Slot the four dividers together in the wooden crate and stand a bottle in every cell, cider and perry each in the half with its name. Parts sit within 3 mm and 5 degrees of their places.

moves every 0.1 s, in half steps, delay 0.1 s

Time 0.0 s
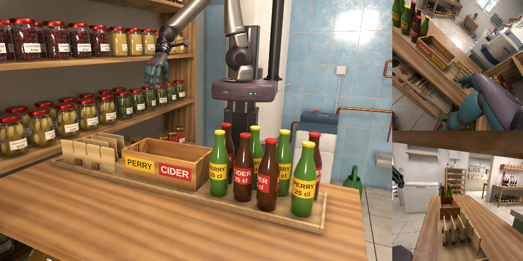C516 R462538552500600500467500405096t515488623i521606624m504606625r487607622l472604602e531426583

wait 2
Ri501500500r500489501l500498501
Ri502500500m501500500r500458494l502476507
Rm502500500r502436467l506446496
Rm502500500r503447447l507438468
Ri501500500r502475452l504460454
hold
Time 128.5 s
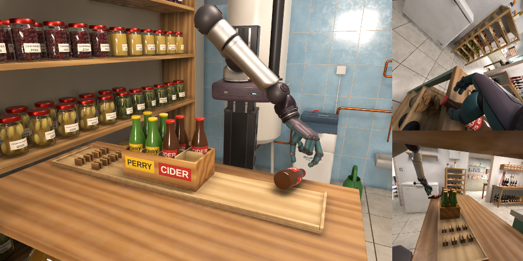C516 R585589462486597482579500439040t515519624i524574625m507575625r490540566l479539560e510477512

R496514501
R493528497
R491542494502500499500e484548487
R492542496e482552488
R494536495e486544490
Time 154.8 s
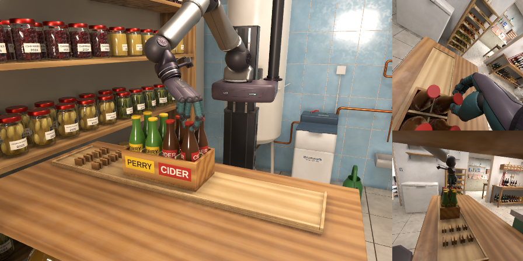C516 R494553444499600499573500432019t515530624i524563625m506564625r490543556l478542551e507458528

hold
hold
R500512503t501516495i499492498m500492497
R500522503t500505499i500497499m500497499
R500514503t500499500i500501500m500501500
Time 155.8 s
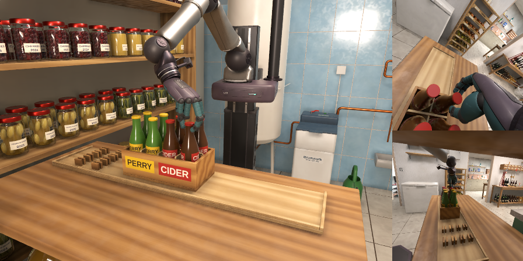C516 R494552444499600499573500432039t515520624i523573625m506574625r490542558l478541553e507457529

R496436515500506500500t500499500r500499504l500500503e521468519
R491434529500512500500i501498500r500501504l500500503
R482452554502522499500r500500502l500500502
R474474575502532499500i500499500r500500502
R469496588502540499500
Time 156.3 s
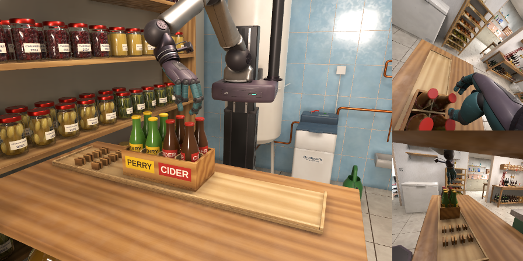C516 R491541451499600500565500424040t515519624i524574625m506575625r490541564l478540558e511448537

R471512587500540500500r500500501l501500501
R477526568500530500500r500499501
R485538545500518500500
R493530522r500499501l500499501
R497518510
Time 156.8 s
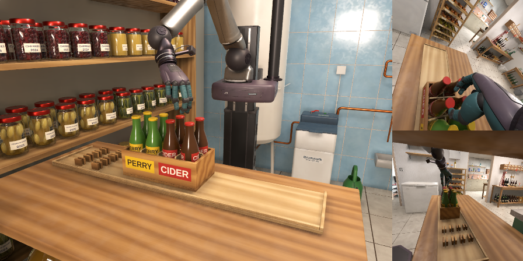C516 R487547464500600500548500412040t515519624i524574625m506575625r490540565l479539559e512443545

R501504504500500500500
hold
hold
R500510503t500505500i500495500m500495500
R498522501
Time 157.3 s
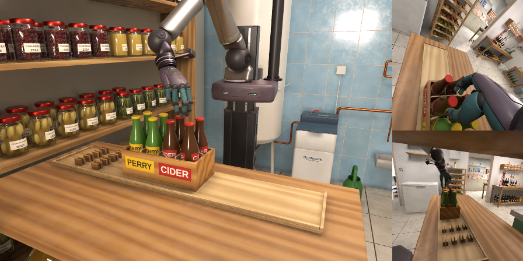C516 R487548465500600500548500412039t515520624i523573625m506574625r490540566l478539560e511443545

R498534501t500505500i500495500m500495500
R501536502t500504500i500495500m500495500
R501526502t500504500i500495500m500495500
Rt500504500i500495500m500495500
Rt500504500i500495500m500495500
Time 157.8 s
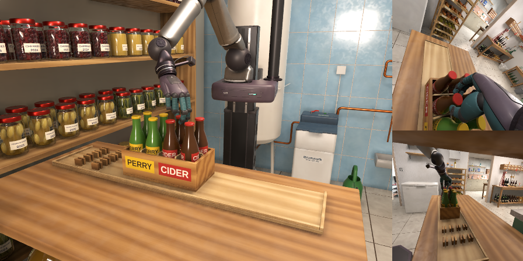C516 R487554465500600500548500412024t515526625i524565625m506565625r490540566l478539560e509446543

Rt499500500i500495500m500495500
Rt500505499i500498499m500498499
Rt501515496i499495498m500495497r500501498l501501498
Rt502524493i499492497m500493496r500500497
Rt502524492i498490497m500491496l501501497
Ri498488497m500489496r500500497
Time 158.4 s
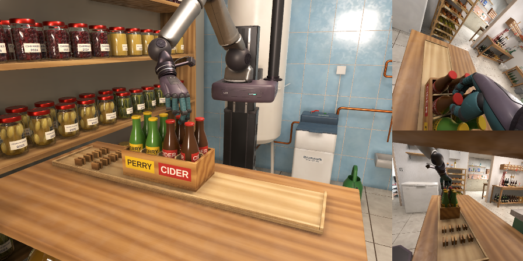C516 R487554465500600500548500412020t516529624i524564625m506564625r490540563l479540557e509446543

Rr500500497l501500498
Ri498488496l500500498
Rr500500497l500500498
R501494502
R501490502r500501497l500501498
hold
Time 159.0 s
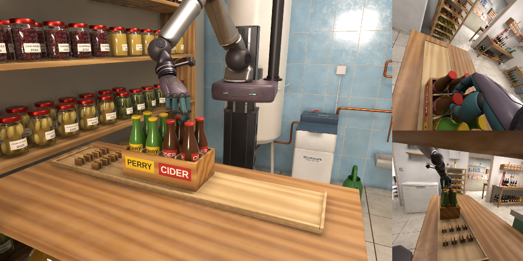C516 R487554465500600500548500412020t516529624i523563625m507564625r490540559l479540554e509446543

hold
Rr500501498l500501498
hold
hold
R502492503r500501499
R505492504
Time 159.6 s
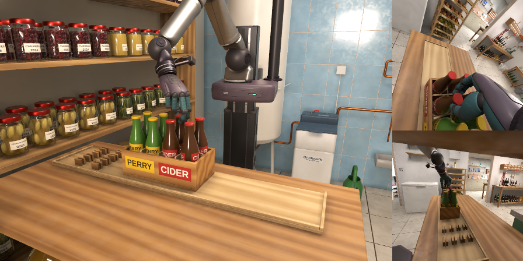C516 R487553465500600500548500412020t516529624i523563625m507564625r490542556l478542551e509445543

R505492504
hold
R501492502
hold
hold
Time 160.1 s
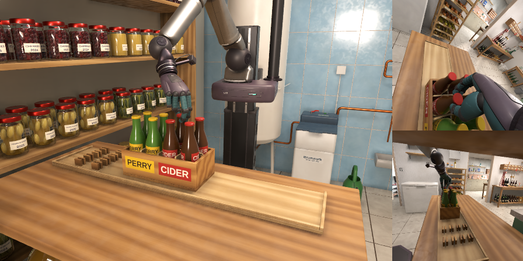C516 R487552465500600500548500412020t516529624i523563625m507564625r490542556l478542551e510445543

R501514502t502517495i499492498m499491497
R501524502t500506499i500497499m500497499
R501516504t500499500i500501500m500501500
R500496503t500497500i500503500m500504500
R500490503t500496500i500506500m500506500
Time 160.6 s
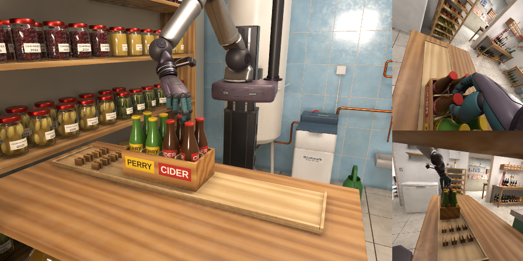C516 R487554465500600500548500412024t516526625i524564625m507565625r490542556l478542551e509445543

R501484502t500491500i500511500m500510500r500500503l501498502
R500468503t499491500i500509500r500499504l501497503
R501450504t499495500i500505500m500505500r500498507l500498506
R503426508t500499500m500501500r500500504l500500504
R509410516t500502500r500500504l500500503e544462530
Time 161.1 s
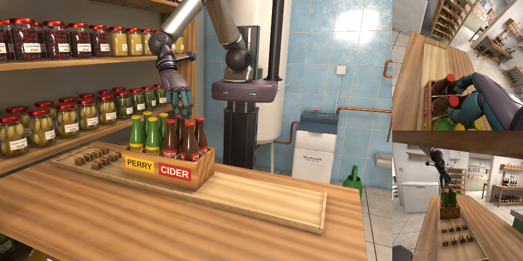C516 R487546465500600500548500412042t515518625i524574625m507575625r490541562l478539556e512442546

R518404536r500500502l501500502
R526408555
R532418570r500500502l500500502
R536428575r500500502
R533440567l500500501
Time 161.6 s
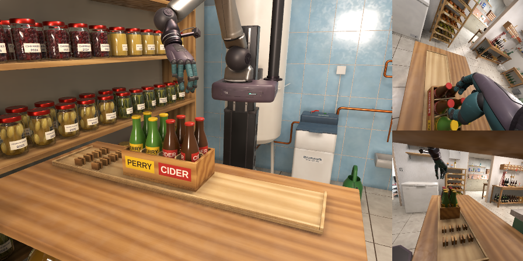C516 R493527476500600500548500412040t515519625i524574625m507575625r490541565l478539559e524432558

R525452553r500499501
R514472534
hold
R502496506
hold
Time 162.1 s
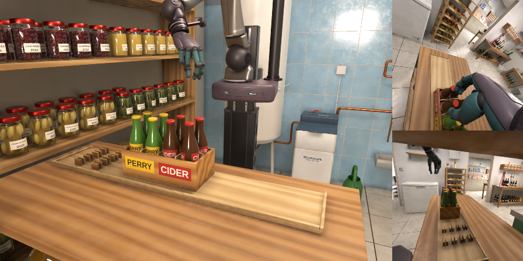C516 R496521483500600500548500412040t515519625i524574625m507575625r490540566l479539559e530429565

hold
R491510484
R481524462
R467542435
R458554420
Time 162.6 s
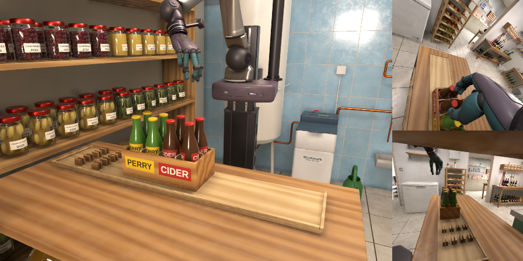C516 R493525477500600500548500412040t515519625i524574625m507575625r490540566l479539559e525431560

R454560410
R453562406
R454564407
R457568415
R467568435
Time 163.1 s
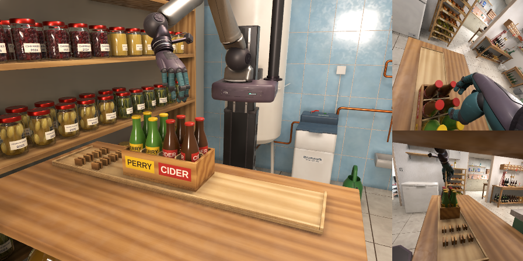C516 R483539457500600501548501412040t515519625i524574625m507575625r490540566l479539559e511444542

R478562459
R492540481
hold
hold
R500498503
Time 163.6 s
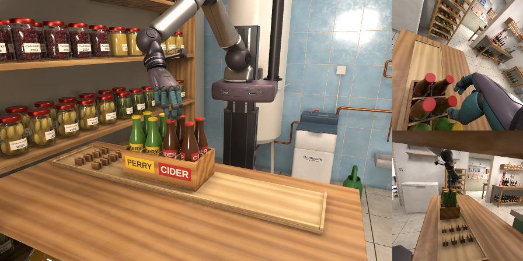C516 R480547452500600500548500412040t515519625i524574625m507575625r490540566l479539559e507451536

hold
R498500501t500506500i500495500m500495500
R501510502
R501522502i500495500m500495500
R501534502t500505500i500495500m500495500e495514486
R500538503t500505500i500495500m500495500
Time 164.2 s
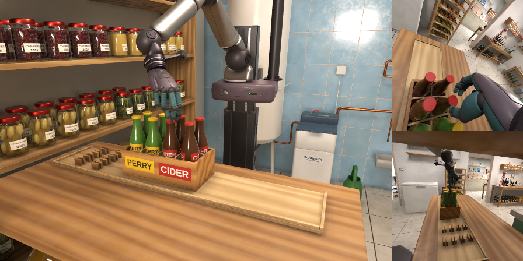C516 R480549451500600500548500412029t515525625i524569625m507569625r490540566l479539559e506452535

R500528503t500505500i500495500m500495500
Rt500500499i500495500m500495500
R501502502t500502500i500499500m500499500
Rt500511497i499496499m499496498r500500499l500500499
Rt501520494i499493497m499493496r500500497l501500497
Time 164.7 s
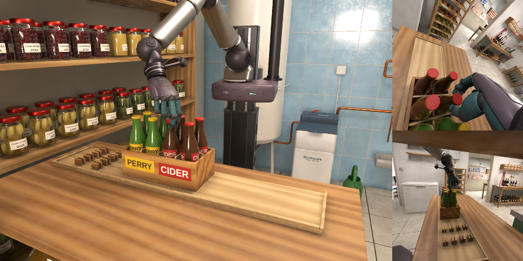C516 R480554451500600500548500412022t515527625i524564626m506565626r491540566l479539559e506453534

Rt502525491i498489496m499490495
R501494502t502523492r500500497
R502490499m500489496r500500497l501500497
R500490497
R500490497r499500497
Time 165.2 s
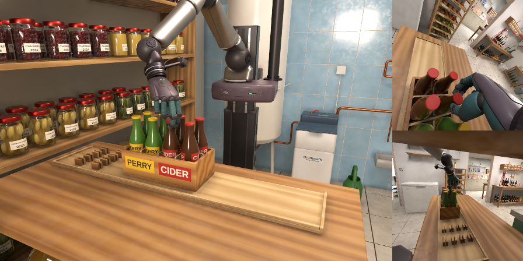C516 R480554451500600500548500412020t515530624i523564625m506565625r491540562l479539555e506453534

Rr499500497l500500498
hold
hold
R501510502t501511497i499494499m500494498
R501520502t499500500i500499500m500499500r500500501l500500501
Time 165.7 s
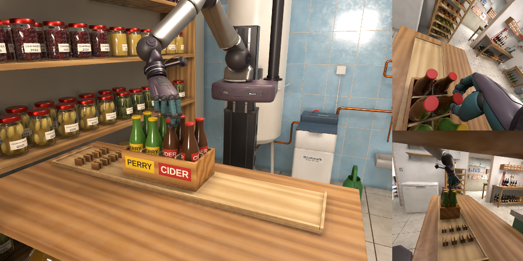C516 R480553451500600500548500412020t515530624i523564625m506565625r490540559l479539553e506453534

R501512502t500498500i500502500m500502500
R500500503t500496500i500505500m500505500
R501488502t500492500i500510500m500510500r500500502l501500502
R501482502t500491500r500501504
R502468503m500505500l500500502
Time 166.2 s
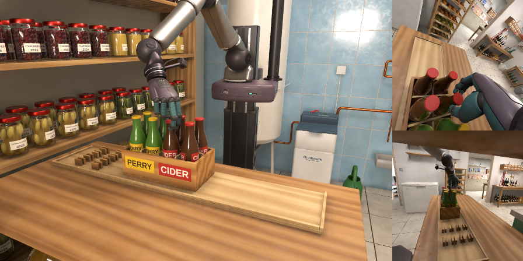C516 R480554451500600500548500412034t515523624i524571625m506572625r490539561l479539555e506453534

R501452504t500498500r500501503l500500502
R503426508r500500502
R507408517r500500502l500500502
R517404534r500500502
R526408555l500500502
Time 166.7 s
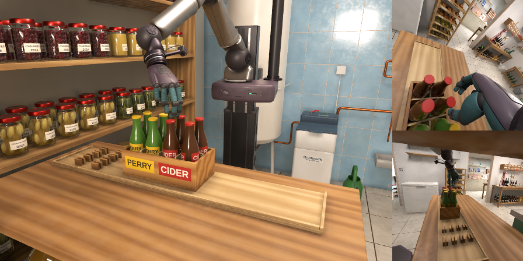C516 R481540452500600500548500412041t515519624i524574625m506575625r490540565l478539558e511446539

R532418570
R536426575
R533440567
R525452553
R516472533
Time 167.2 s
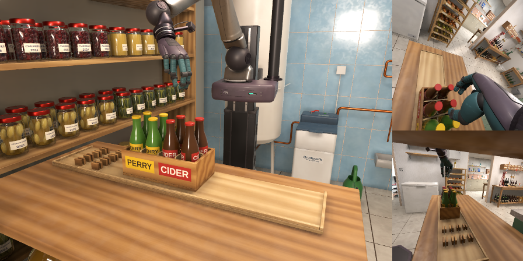C516 R488524466500600500548500412040t515519624i524574625m506575625r490540566l478539559e520435553

R506486515
hold
hold
hold
hold
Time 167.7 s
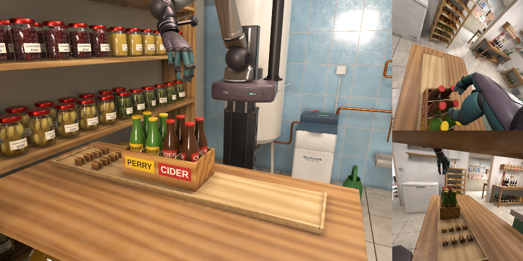C516 R489522469500600500548500412040t515519624i524574625m506575625r490540566l478539559e521434555

hold
hold
hold
hold
hold
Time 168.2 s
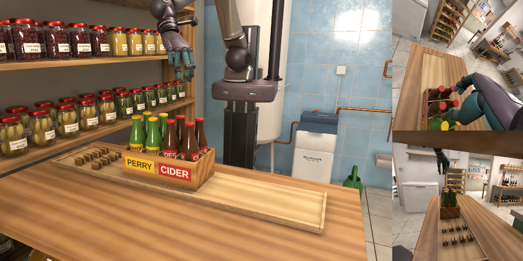C516 R489522469500600500548500412040t515519624i524574625m506575625r490540566l478539559e521434555

hold
hold
hold
hold
hold
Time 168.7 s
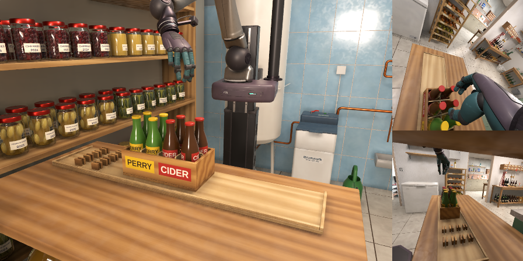C516 R489522469500600500548500412040t515519624i524574625m506575625r490540566l478539559e521434555

done
